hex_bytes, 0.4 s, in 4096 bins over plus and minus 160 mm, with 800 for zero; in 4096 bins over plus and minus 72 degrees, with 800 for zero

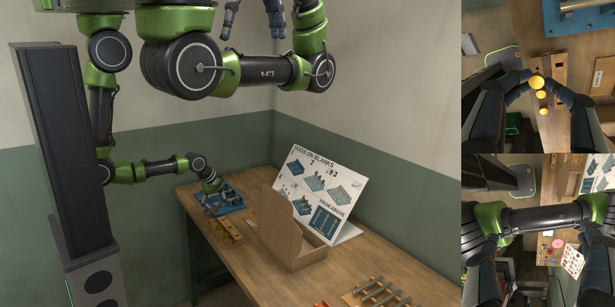R 49 11 684, 0 100 0, 80 0 60, 126, tips 0 -75 146, 12 74 147, -12 74 147. L -73 702 1059, -3 100 0, 97 3 25, 18, tips 0 17 145, 12 -18 147, -12 -17 146. Base. Camera 1642, 0 39 92, 100 0 0

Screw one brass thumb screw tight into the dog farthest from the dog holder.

7FF7FC7FF800800800000800800800800800800800800800AF691261E8047F0707FA38007ED7FD80080F7F680080C7F5800800800
